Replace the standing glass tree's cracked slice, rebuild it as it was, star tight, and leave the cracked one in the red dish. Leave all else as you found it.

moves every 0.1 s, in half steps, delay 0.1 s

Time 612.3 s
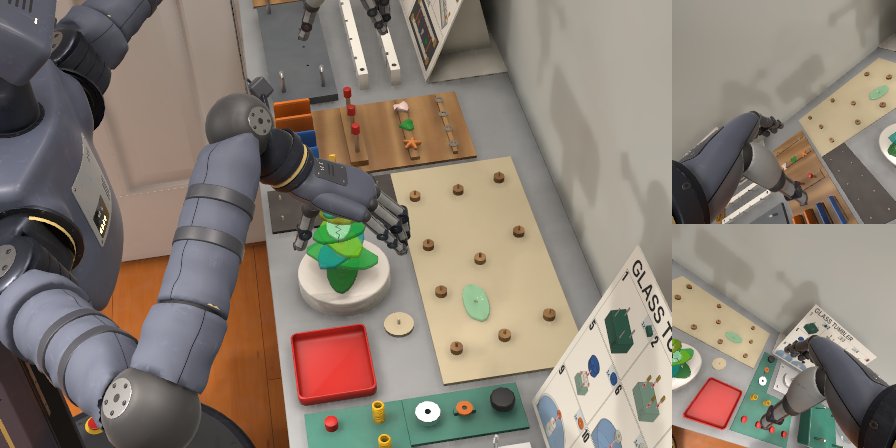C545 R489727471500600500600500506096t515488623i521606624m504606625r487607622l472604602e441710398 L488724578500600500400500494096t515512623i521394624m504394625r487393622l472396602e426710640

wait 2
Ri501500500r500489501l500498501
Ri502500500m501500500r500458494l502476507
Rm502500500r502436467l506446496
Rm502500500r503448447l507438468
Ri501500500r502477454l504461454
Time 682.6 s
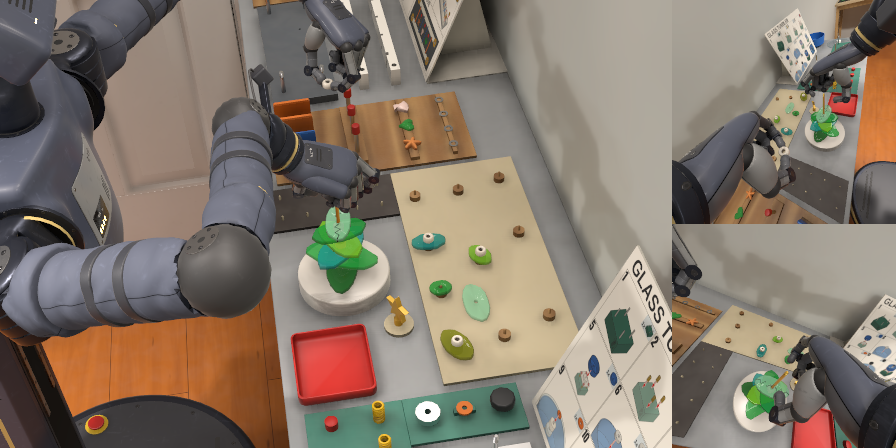C545 R483758522501597526600500498030t516516607i516578607m506544574r490540566l479539559e459696430 L481743567479594473422500563004t518467606i518440608m507457567r490459560l479459554e420729646

R500556500
R498540500
R498526500
R500514500 L498500500
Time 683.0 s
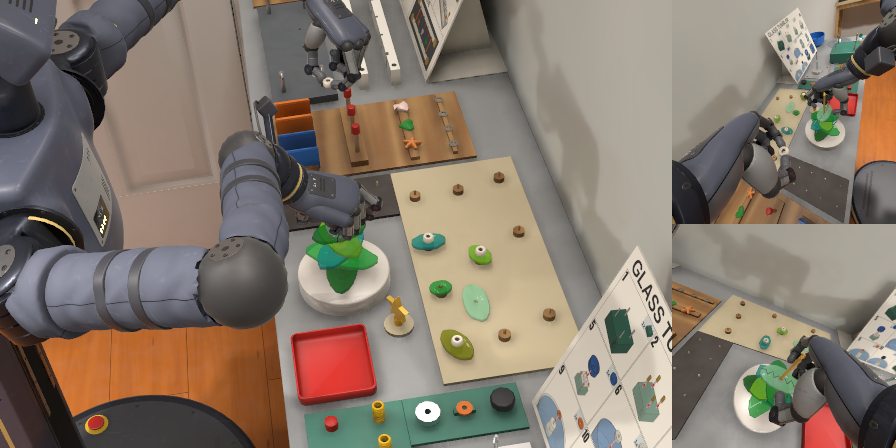C545 R483769522501597526600500498030t516516607i516578607m506544574r490540566l479539559e463702432 L481743567479594473422500563004t518467606i519440608m507456567r490459560l479459554e420729646

R500506500
hold
hold
hold
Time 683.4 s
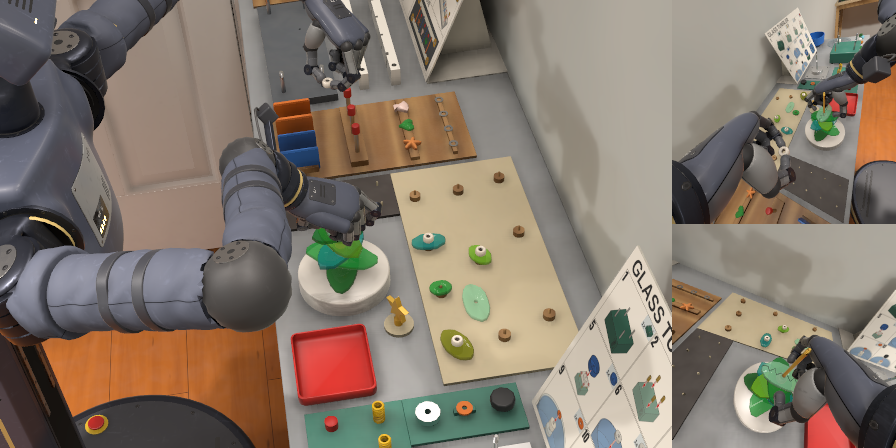C545 R483772522501597526600500498030t516516607i516578607m506544574r490540566l479539559e463704432 L481743567479594473422500563004t518467606i519440608m507456567r490459560l479459554e420729646

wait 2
Rt501507499i501493500
Rt501512500i501489501
Ri501488501
Rt501503500i500501500
Rt500499499i500499498m500500499r500500499l500500499
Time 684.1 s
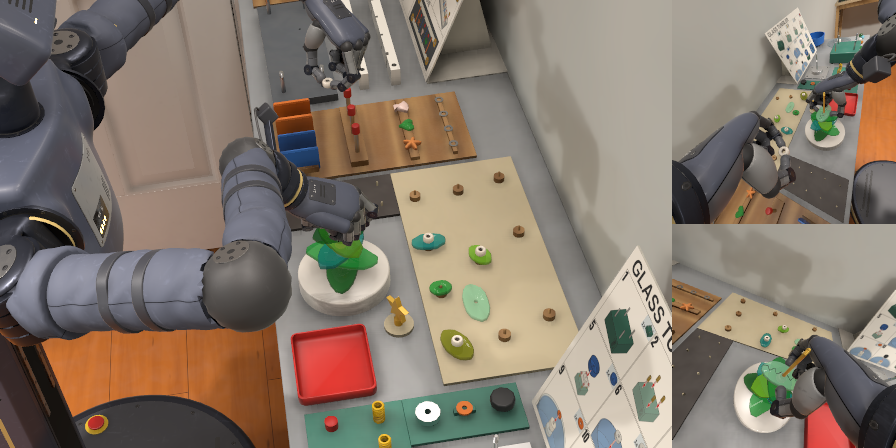C545 R483772522501597526600500498019t516523607i517571609m506544574r490540566l479539559e463704432 L481743567479594473422500563004t518467606i519440608m507456567r490459560l479459554e420729646

Rt500503498i501496497m500500497r500500497l501500497
R502500500t500504498i501493497
Rm500500497r500500497
Rt501508498i501492498m500500497r500500497l501500498
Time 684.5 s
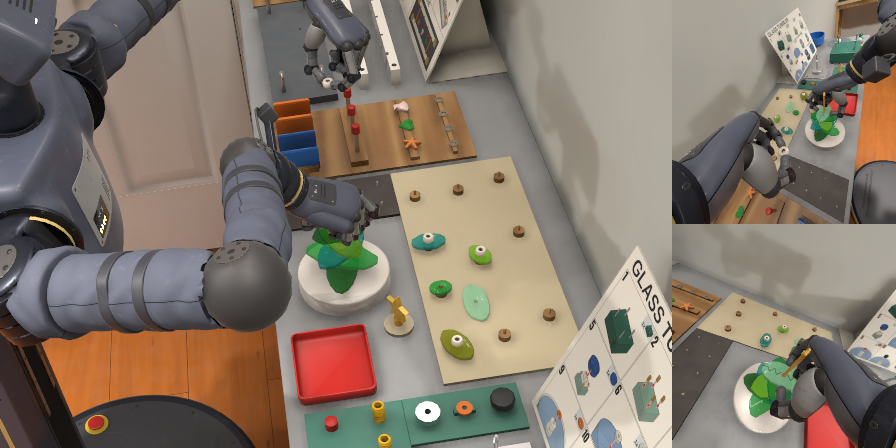C545 R483772522501597526600500498019t516523606i517570607m506544571r490540564l479539557e463704432 L481743567479594473422500563004t518467606i519440608m507456567r490459560l479459554e420730646

Rm500500497l500500498
Rm500500497r500500497l500500498
Rm500500497r500500497l500500498
Rm500500497l500501498
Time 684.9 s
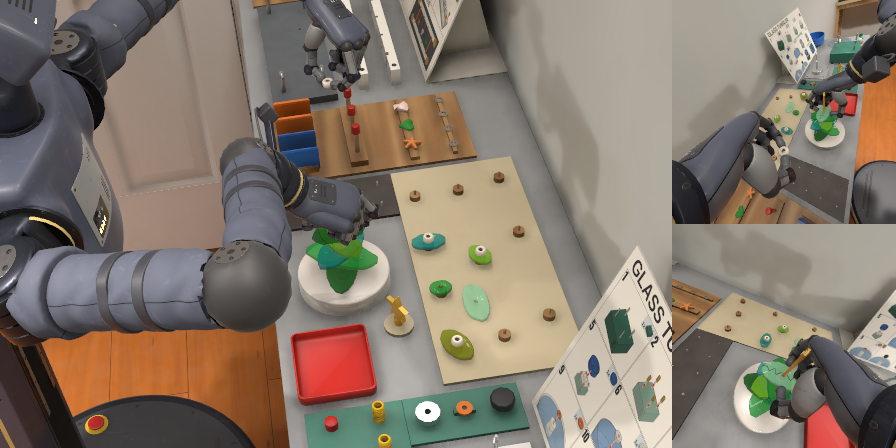C545 R483772522501597526600500498019t516523607i517570607m506544568r490540561l479539555e463704432 L481743567479594473422500563004t518467606i519440608m507456567r490459560l479459554e420729646

R500498500m500500497r500501497l500501498
R500492500
R500486500m500501498l500501499
R500480500m500501498r499501499l500501499
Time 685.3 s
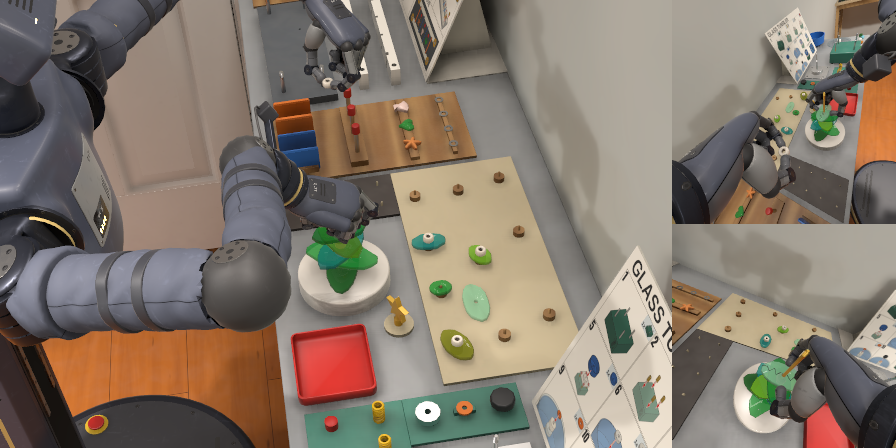C545 R483771522501597526600500498019t517523607i517570607m506544564r491541557l479540552e463703432 L481743567479594473422500563004t518467606i519440608m507456567r490459560l479459554e420730646

R500474500e492480499
R500466500e488474498
R498460500r500501499l500501499
R500454500
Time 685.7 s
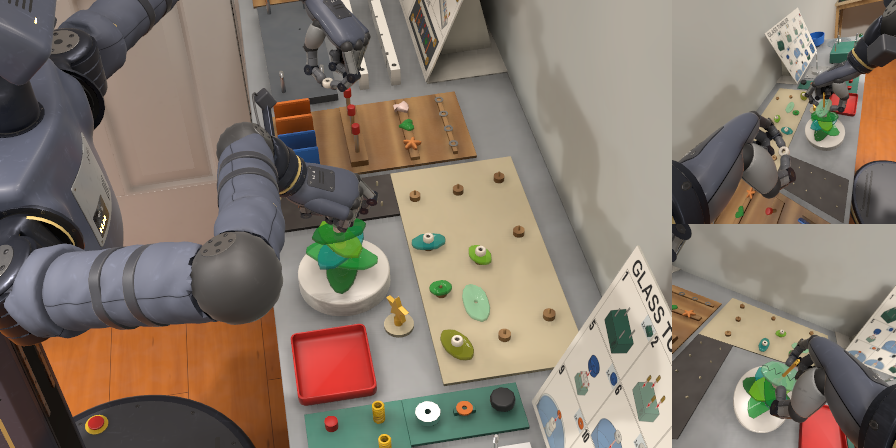C545 R483766522501597526600500498019t517523607i517570607m506545563r490542557l478541551e461700431 L481743567479594473422500563004t518467606i519440608m507456567r490459560l479459554e420729646

R500450500
R500450500
R500452500
R500452500
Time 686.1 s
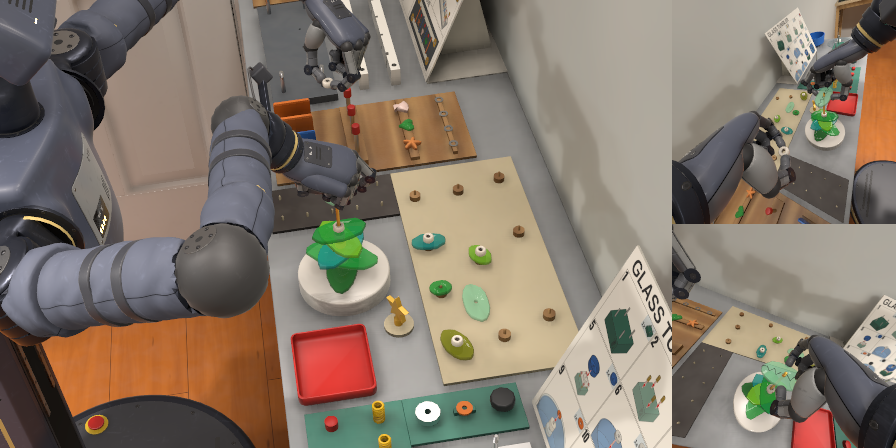C545 R483755522501597526600500498019t517523607i517570607m506545562r490542556l478542551e458695430 L481743567479594473422500563004t518467606i519440608m507456567r490459560l479459554e420729646

R499456494500502502500e484478498
R498468484500506502500e483480490
R497484465500514500500
R494502441500524500500
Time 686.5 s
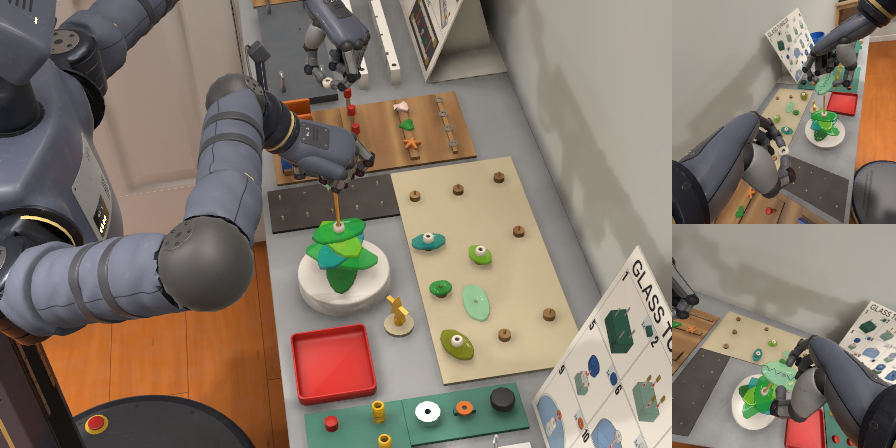C545 R483746519501597526600500494019t517523607i517570607m506545562r490542556l478542551e455691428 L481743567479594473422500563004t518467606i519440608m507456567r490459560l479459554e420729646

R495522421500530500500
R493544406500532500500
R493566404498532500500e479530445
R492582410498532500500e486536456
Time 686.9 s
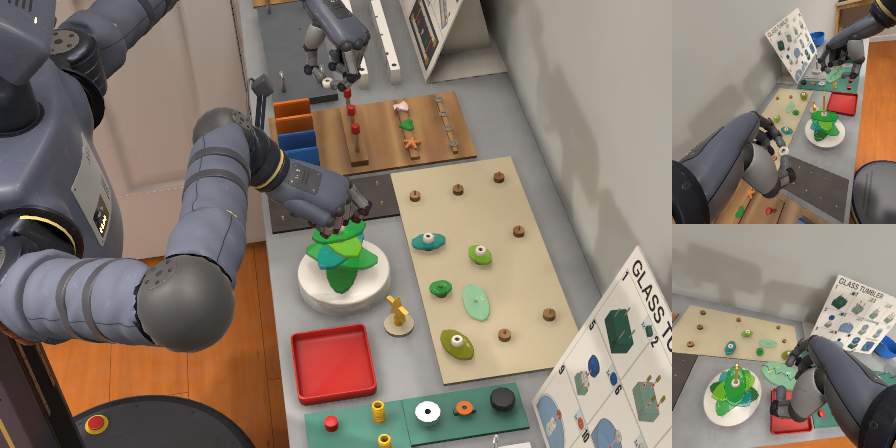C545 R481752501507597525596500472019t517523607i517570607m506545562r490542556l478542551e451693418 L481743567479594473422500563004t518467606i519440608m507456567r490459560l479459554e420729646

R492594424500532500500e498544467
R494604439500532500500e514550484
R497608451498530500500e526554502
R496606467498526500500e534558517
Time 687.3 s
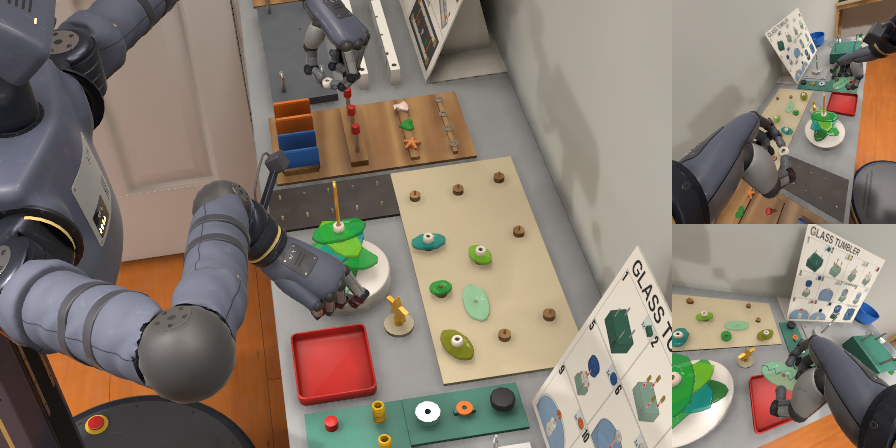C545 R480774485513596523587500450019t517523607i517570607m506545562r490542556l478542551e450703410 L481743567479594473422500563004t518467606i519440608m507456567r490459560l479459554e420729646

R497594481498520500500e534554519
R499574492500512500500e526550516 Le494494499
R499552496500506500500e515546506
R498530498e508536503
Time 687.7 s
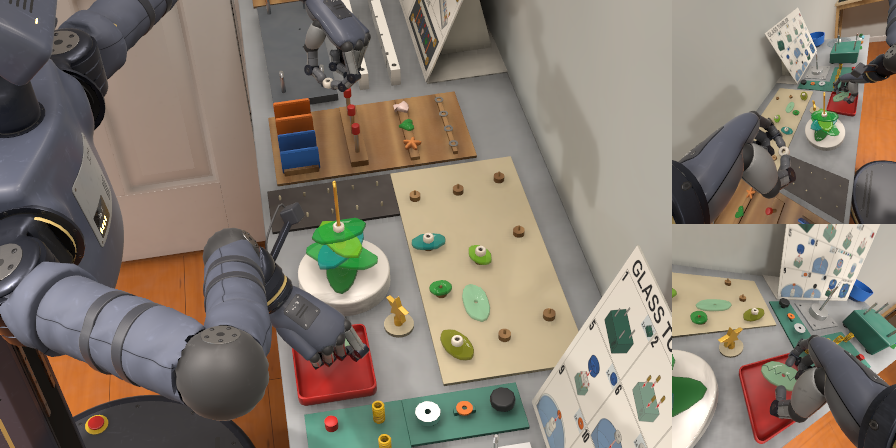C545 R480793481516597521579500439019t517523607i517570607m506545562r490542556l478542551e456715413 L481743567479594473422500563004t518467606i519440608m507456567r490459560l479459554e420729646

R500514500e502524498
R500504500
hold
hold
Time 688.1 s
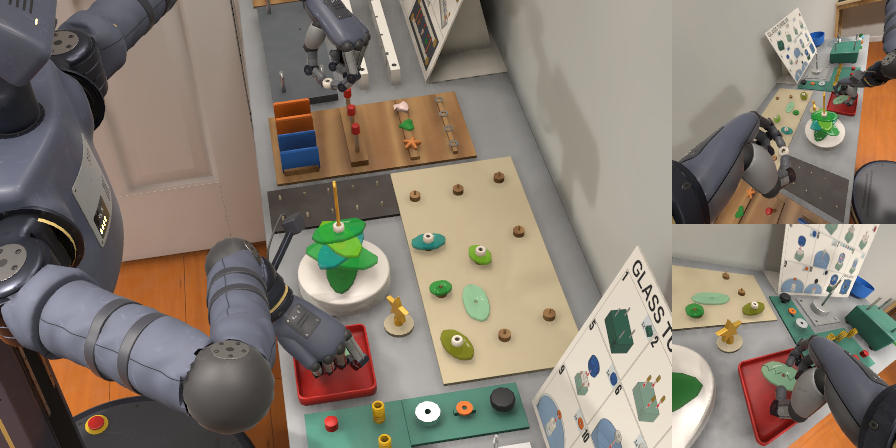C545 R480796481516597520579500439019t517523607i517570607m506545562r490542556l478542551e457721413 L481743567479594473422500563004t518467606i519440608m507456567r490459560l479459554e420729646

R500508500
R500520500
R500524502
R500522502e504526503
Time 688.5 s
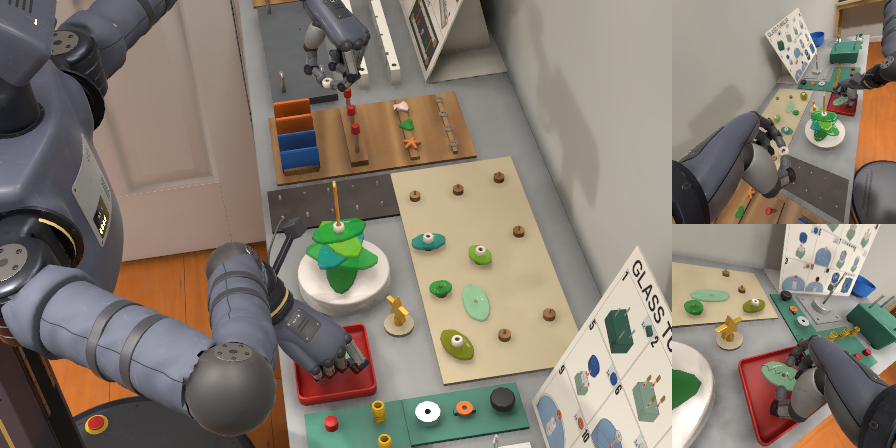C545 R480799481516597520579500439019t517523607i517570607m506545562r490542556l478542551e458722413 L481743567479594473422500563004t518467606i519440608m507456567r490459560l479459554e420729646

R498516500e499528494
R498508498e497522495
Re497512494
hold
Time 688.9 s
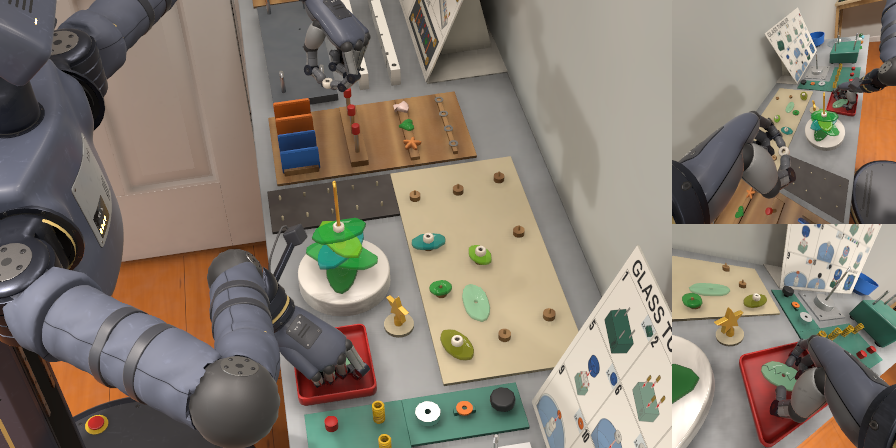C545 R480801481516597520579500439019t517523607i517570607m506545562r490542556l478542551e458727413 L481743567479594474422500563004t518467606i519440608m507456567r490459560l479459554e420729646

R500500500
R500500500500502500500
hold
hold
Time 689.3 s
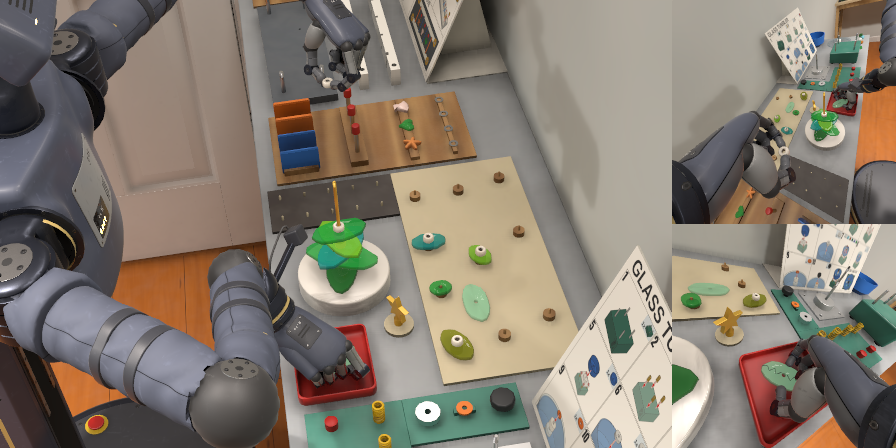C545 R480802481516597520579500438019t517523607i517570607m506545562r490542556l478542551e458728412 L481743567479594473422500563004t518467606i519440608m507456567r490459560l479459554e420729646

Rt501506498i501494499
Rt500502499i500498499
Rt500499500i500501500
Rt500497500i500502500
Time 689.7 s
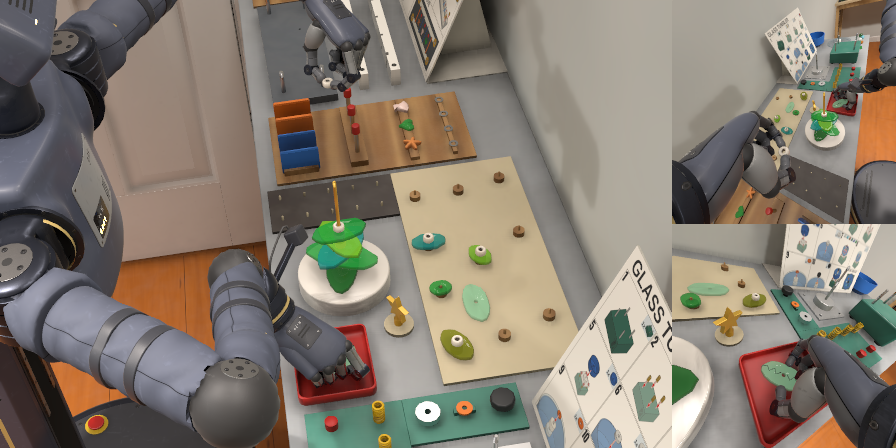C545 R480802481516597520579500438019t517523607i517570608m506545562r490542556l478542551e458728413 L481743567479594473422500563004t518467606i519440608m507456567r490459560l479459554e420729646

Rt499496501i500503500
Rt498495500i499504499
Rt498494500i499506499m500499505r500500503l500498503
Ri499504500m500499506r500499504
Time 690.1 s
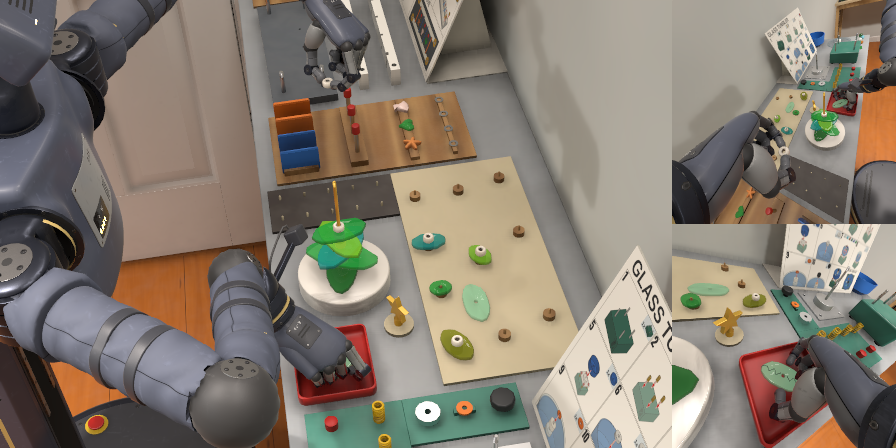C545 R480802481516597520579500438025t516519607i517574608m506545562r490542556l478542551e458728413 L481743567479594473422500563004t518467606i519440608m507456567r490459560l479459554e420729646

Rt500496500m500500506r500498507l501498506
Rm500500506r500500504l501499503
R500500500m500500505r500500504
R500488500m500499505r500500502l500500502
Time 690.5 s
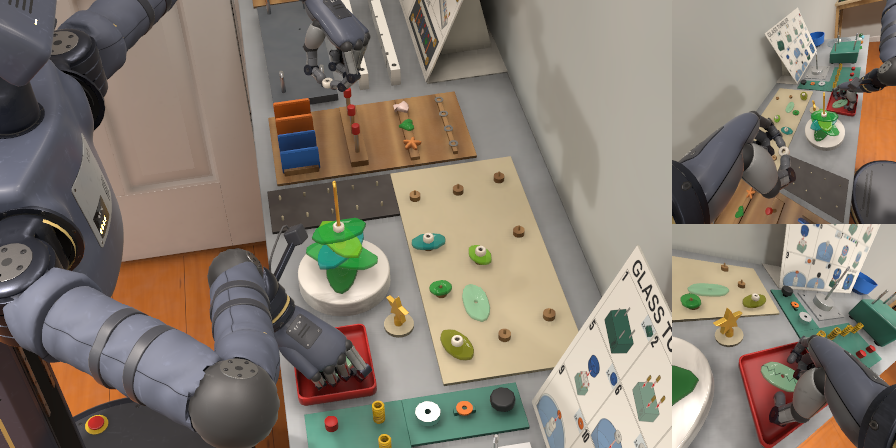C545 R480801481516597520579500438031t515515607i516578608m506544571r490541562l479540556e458728412 L481743567479594473422500563004t518467606i519440608m507456567r490459560l479459554e420729646

R500472500r500500502l500500503
R500450500t501501500r500500502l500500502
R500434500500498500500l500500502e487458488
R511434506500492500500r500499501e486454488
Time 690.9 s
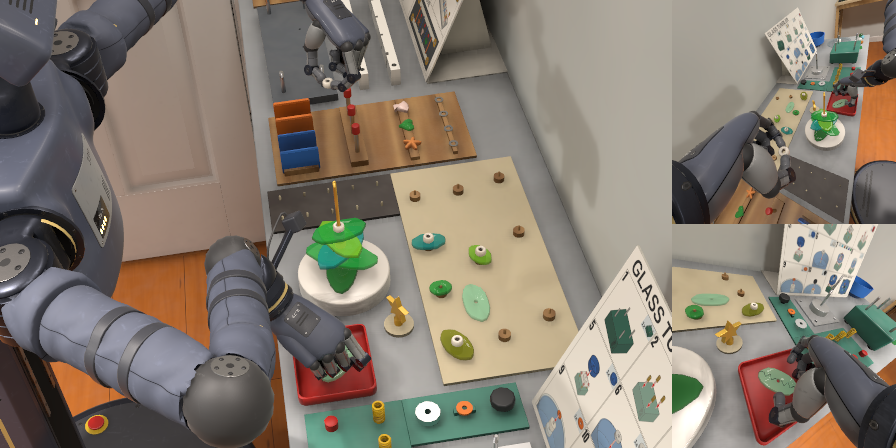C545 R480795481516597520579500438031t516515607i516578608m506543574r490541564l478539558e457725411 L481743567478594473422500563004t518467606i519440608m507456567r490459560l479459554e420729646

R526444514500484500500r500499501l501500501e485464490
R555454526500470500500e486472488
R584460538500456500500e489480492
R603470546500448500500e498486502
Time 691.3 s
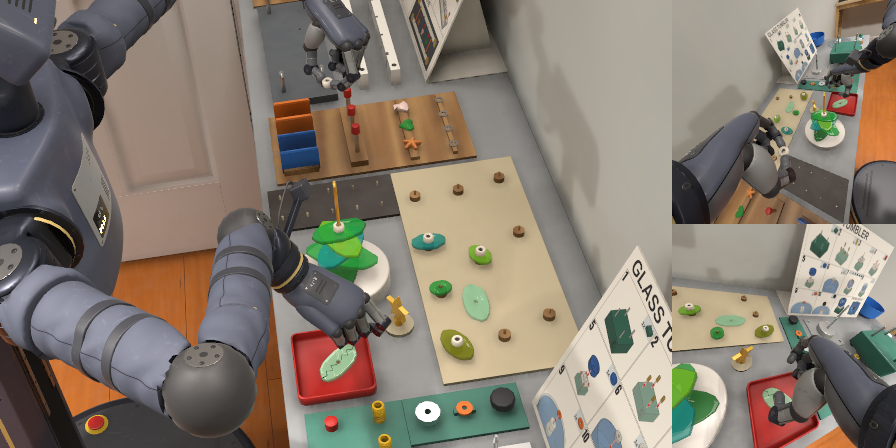C545 R489781486512597523588500453030t516516607i516578608m506543574r490540566l479539560e454717409 L481743567479594473422500563004t518467606i519440608m507456567r490459560l479459554e420729646

R612482554500448500500e512496516
R615494556500448500500e524504530
R616508554502448498500e532512543
R608522549502454498500
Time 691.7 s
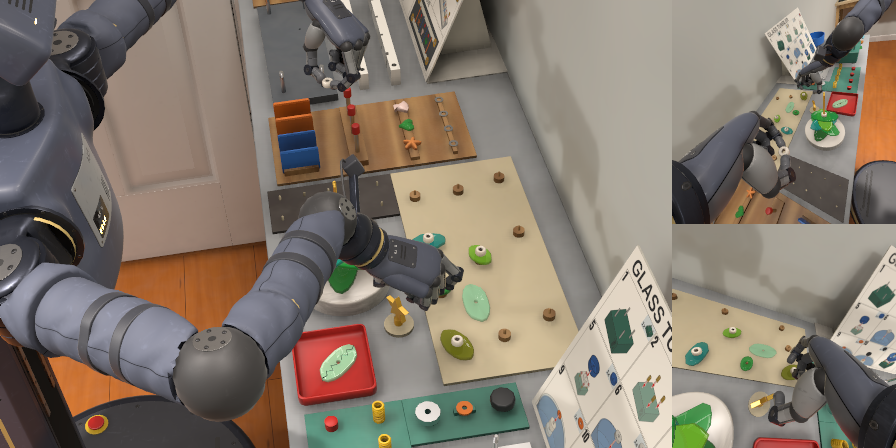C545 R509778496503597525599501486030t516516607i516578608m506543574r490540566l479539560e456715413 L481743567479594474422500563004t518467606i519440608m507456567r490459560l479459554e420729646

R593534543502462498500
R564544531500476498500
R536550517500488498500
R515548508
